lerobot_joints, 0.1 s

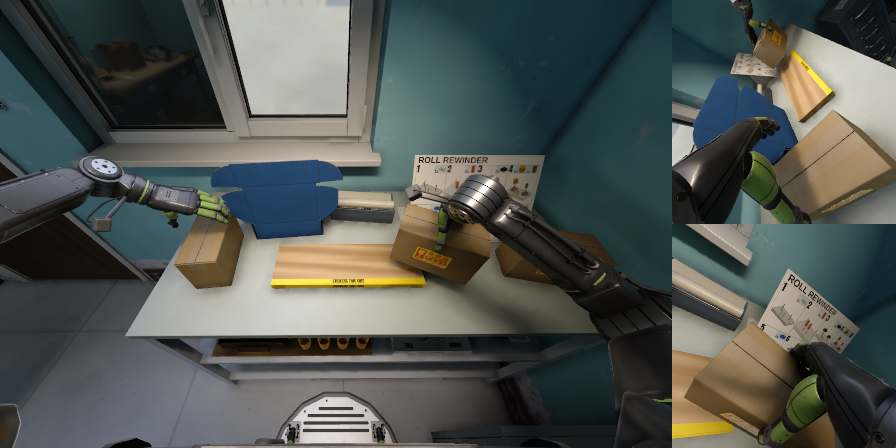R joints 51 49 -47 118 33 -102 66, 498 -274 201, 2 -7 -100, 92 -39 4, 96, tips 16 -14 121, 21 108 122, 4 103 125, -12 103 122, -28 101 104. L joints 97 62 -112 68 142 -61 -101, 545 379 180, 27 -2 -96, -10 99 -5, 96, tips 15 23 117, 21 -117 118, 4 -117 119, -13 -118 115, -28 -115 95. Torso joints 461. Base. Head 0 46. Camera 105 0 631, 70 0 -72, 0 -100 0
{"right_j1.pos": 51.4, "right_j2.pos": 49.4, "right_j3.pos": -46.6, "right_j4.pos": 117.6, "right_j5.pos": 32.8, "right_j6.pos": -101.7, "right_j7.pos": 65.9, "right_grip.pos": 100, "right_thumb_x.pos": 16.1, "right_thumb_y.pos": -14.4, "right_thumb_z.pos": 120.9, "right_index_x.pos": 21.1, "right_index_y.pos": 107.9, "right_index_z.pos": 121.9, "right_middle_x.pos": 4.3, "right_middle_y.pos": 103.1, "right_middle_z.pos": 125.3, "right_ring_x.pos": -12.3, "right_ring_y.pos": 103.1, "right_ring_z.pos": 121.8, "right_little_x.pos": -27.6, "right_little_y.pos": 101.0, "right_little_z.pos": 104.0, "left_j1.pos": 96.7, "left_j2.pos": 61.7, "left_j3.pos": -111.6, "left_j4.pos": 67.5, "left_j5.pos": 141.8, "left_j6.pos": -61.2, "left_j7.pos": -101.1, "left_grip.pos": 100, "left_thumb_x.pos": 14.9, "left_thumb_y.pos": 23.2, "left_thumb_z.pos": 116.9, "left_index_x.pos": 21.1, "left_index_y.pos": -116.7, "left_index_z.pos": 117.6, "left_middle_x.pos": 3.9, "left_middle_y.pos": -117.0, "left_middle_z.pos": 118.8, "left_ring_x.pos": -12.7, "left_ring_y.pos": -118.1, "left_ring_z.pos": 115.0, "left_little_x.pos": -28.3, "left_little_y.pos": -114.6, "left_little_z.pos": 94.6, "t1.pos": 461.0, "forward.pos": 0.0, "left.pos": 0.0, "turn_left.pos": 0.0, "pan.pos": -0.1, "tilt.pos": 45.8}

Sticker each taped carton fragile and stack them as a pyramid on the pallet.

{"right_j1.pos": 52.4, "right_j2.pos": 44.2, "right_j3.pos": -50.1, "right_j4.pos": 119.9, "right_j5.pos": 30.9, "right_j6.pos": -102.5, "right_j7.pos": 65.7, "right_grip.pos": 95, "right_thumb_x.pos": 12.3, "right_thumb_y.pos": -8.6, "right_thumb_z.pos": 122.0, "right_index_x.pos": 21.1, "right_index_y.pos": 101.9, "right_index_z.pos": 124.9, "right_middle_x.pos": 4.3, "right_middle_y.pos": 93.1, "right_middle_z.pos": 126.3, "right_ring_x.pos": -12.3, "right_ring_y.pos": 97.1, "right_ring_z.pos": 122.8, "right_little_x.pos": -28.0, "right_little_y.pos": 101.7, "right_little_z.pos": 103.2, "left_j1.pos": 96.8, "left_j2.pos": 61.7, "left_j3.pos": -111.5, "left_j4.pos": 67.6, "left_j5.pos": 141.8, "left_j6.pos": -61.2, "left_j7.pos": -101.1, "left_grip.pos": 100, "left_thumb_x.pos": 15.0, "left_thumb_y.pos": 23.2, "left_thumb_z.pos": 116.9, "left_index_x.pos": 21.1, "left_index_y.pos": -116.8, "left_index_z.pos": 117.6, "left_middle_x.pos": 3.9, "left_middle_y.pos": -117.2, "left_middle_z.pos": 118.7, "left_ring_x.pos": -12.7, "left_ring_y.pos": -118.1, "left_ring_z.pos": 115.0, "left_little_x.pos": -28.3, "left_little_y.pos": -114.7, "left_little_z.pos": 94.6, "t1.pos": 460.9, "forward.pos": 0.0, "left.pos": -0.1, "turn_left.pos": 0.0, "pan.pos": -0.1, "tilt.pos": 45.8}
